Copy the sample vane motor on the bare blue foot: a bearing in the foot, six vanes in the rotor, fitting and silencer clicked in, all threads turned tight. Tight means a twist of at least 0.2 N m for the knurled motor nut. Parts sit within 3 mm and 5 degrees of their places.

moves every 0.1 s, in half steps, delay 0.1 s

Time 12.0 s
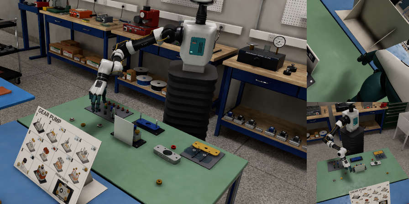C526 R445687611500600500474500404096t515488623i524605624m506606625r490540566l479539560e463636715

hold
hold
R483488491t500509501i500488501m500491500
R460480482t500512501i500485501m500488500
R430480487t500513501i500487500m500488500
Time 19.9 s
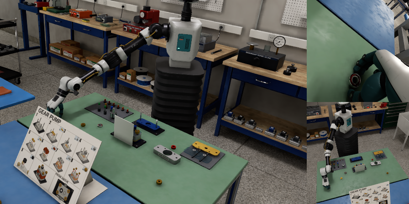C526 R375727637500600500439500421041t515519624i524575625m506575625r490540566l478539560e451647699

hold
hold
Rt500506499i500496500m500496500
hold
Ri500495500m500496500
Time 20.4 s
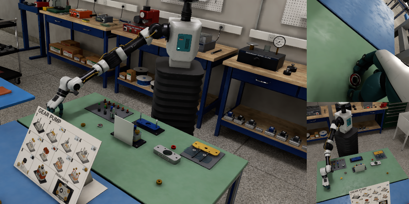C526 R375727637500600500439500421037t515521624i524574625m506573625r490540566l478539560e451647699

Rt500504500i500496500m500496500
Ri500496500m500496500
R507494501i500495500m500496500
Rt500503500i500495500m500496500
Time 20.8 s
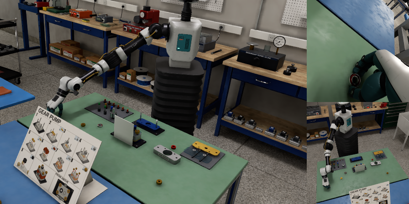C526 R375727637500600500439500421028t515525624i524569625m506569625r490540566l478539560e451648699

Rt500501500i500499500m501500500
Rt501506498i500499499m500499499r500500499l501500499
Rt501510498i499497499m500497499r500500497l501500497
R505492502
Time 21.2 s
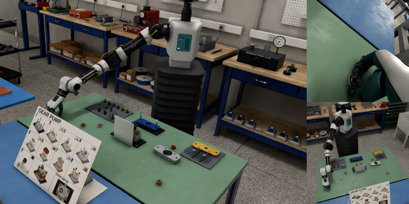C526 R376727637500600500439500421027t515526624i524568625m506568625r490540565l479539559e451648699

R505482502i499495499m500495499r500500497l501500497
R505474502t501509498i499494499r500500497l501500497
R505470502498500501500
R505472502r500500497l500500498
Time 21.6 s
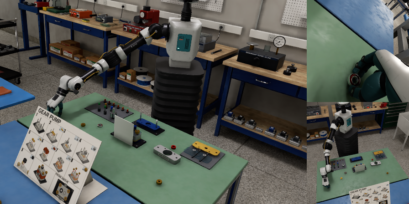C526 R376725637500600500439500421026t515527624i523568625m506567625r490540561l479539556e450647702

Rr500500497l500500498
hold
Rt500509498i500495499r500501498l500501498
hold
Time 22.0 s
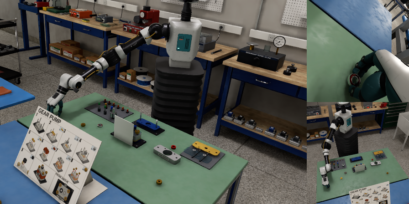C526 R376723637500600500439500421026t515527624i523568626m506567625r491540559l479539553e449646705

R506492500
R518480492500496500500r499501499l500501499
R535464486501490502500
R563452479501482502500
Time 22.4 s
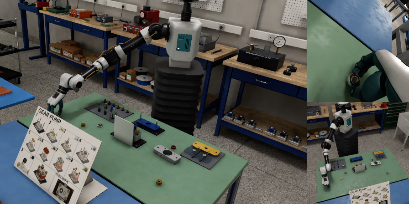C526 R377721636500600500440500420026t515527624i524568626m506568625r490541557l479541552e449646706

R590452478500476500500t501509498r500501499l500501499
R616456478500472500500
R633462482499468498500
R641470485499468498500
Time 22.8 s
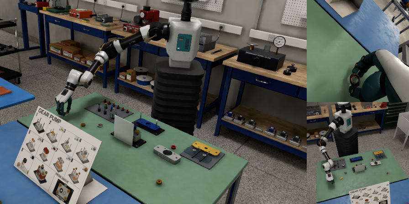C526 R391714632499600500451499413026t515527624i524568626m506568625r490542556l478542551e443638719

R646474487499466498500
R648480491499466498500
R647482494501466497500
R646486496501468497500
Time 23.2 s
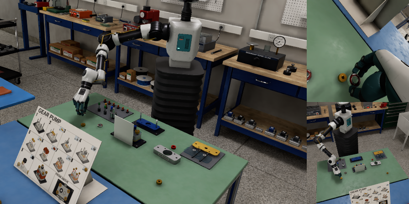C526 R421709630499600499474499403026t515527624i524568626m506568625r490542556l478542551e438625725

R643486495500468500500
R644490497500468500500
R644490497500466500500
R643494500499466498500
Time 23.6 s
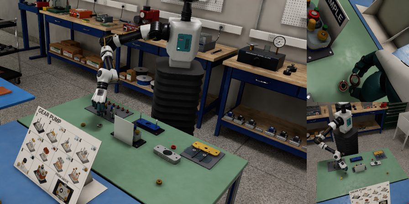C526 R448707629499600499495499400026t515527624i524568626m506567625r490542556l478542551e440629728

R643496502499466498500
R643500502500466500500
R644502503500466500500
R643504506500468500500
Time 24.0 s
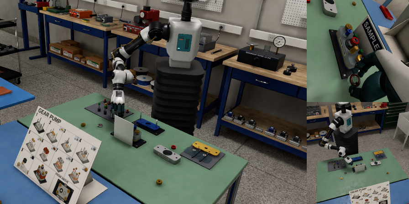C526 R472707630500600499515499401026t515527624i524568626m506567625r490542556l478542551e456654733

R644508508500468500500
R636512511500468500500
R630518516502468499500
R605524524502472499500
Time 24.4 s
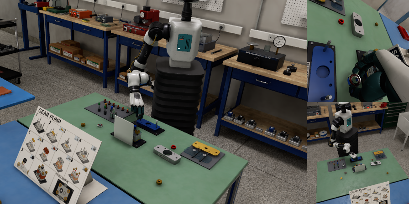C526 R499709631499600498535499406026t515527624i524568626m506567625r490542556l478542551e489677731

R575532530502478499500
R538540525500486500500
R514544514
R504532505
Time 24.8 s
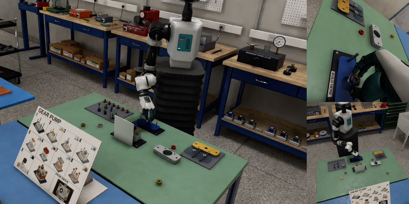C526 R514716636500600499549499413026t515527624i524568626m506567625r490542556l478542551e511681733

R502514499
hold
hold
hold
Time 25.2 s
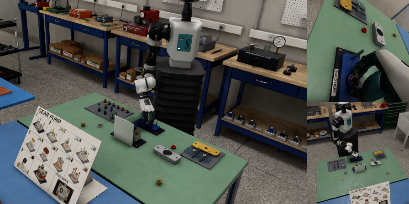C526 R514719637500600499550499413026t515527624i524568626m506567625r490542556l478542551e512681734

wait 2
R499500498
hold
R501500497
hold
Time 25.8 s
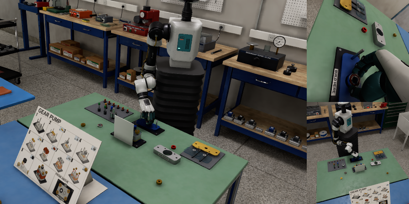C526 R514719637500600499550499413026t515527624i524568626m506567625r490542556l478542551e511681734

hold
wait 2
R503500501
R503504501
R504506500t502509498m500495498r500501500
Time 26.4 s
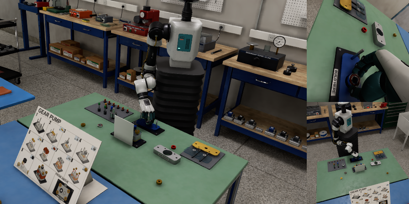C526 R514720636500600499550499413026t515527624i524568626m506567625r490542556l478542551e511681734

R504506498
R502506499
R502506499
R502498499
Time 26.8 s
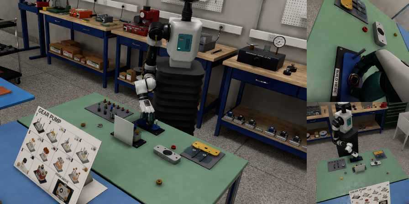C526 R515721637500600499550499413026t516527624i524568626m506567625r490543556l478542551e512681734

hold
hold
hold
hold
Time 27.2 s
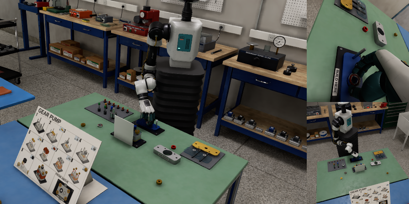C526 R515721637500600499550499413026t516527624i524568626m506567625r490543556l478542551e512681734

hold
hold
R502502499
R502504499t499509498
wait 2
R502498499
hold
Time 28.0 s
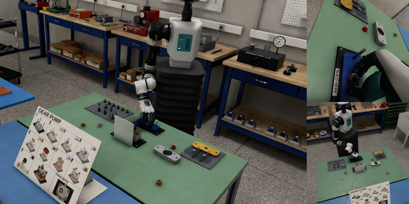C526 R515721637500600499549499413025t516527624i524568626m506567625r490543556l478542551e512681734

hold
hold
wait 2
Rt500505499i499497499m500498499
R502496499t500501500i500499500m500499500
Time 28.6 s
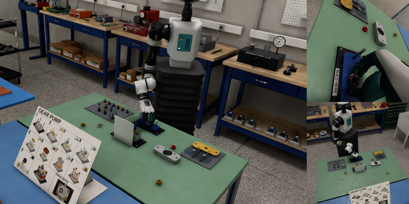C526 R515721637500600499550499413026t515527624i524568626m506567625r490543556l478542551e512681735

Rt500498500i500502500m500502500
Rt500496500i500504500m500504500
Rt500494500i500507500m500507500r500499501l500499501
Rr500499504
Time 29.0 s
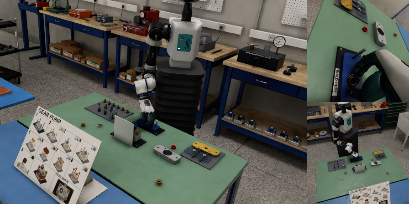C526 R515721637500600499550499413031t515524624i524570626m506570625r490543556l478542551e512681735

Ri500503500m500503500l501498505
Rt500504500i500497500m500498500r500498508l501498508
R502488499t500513500i500487500m500488500r500499507
R502474499r500499505
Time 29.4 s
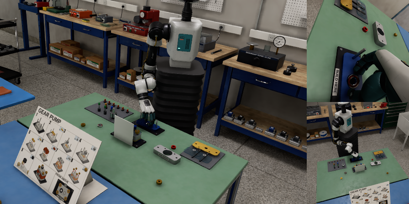C526 R515721637500600499550499413036t515522624i524573626m506573625r490540563l479539557e512681735

R502472499t500510500i499488500m500488500
R502482499t500503499i499497499m500499499
R504498498501500502500t500499500i500497500m500499500
R504506498t500501500i500498500m500499500
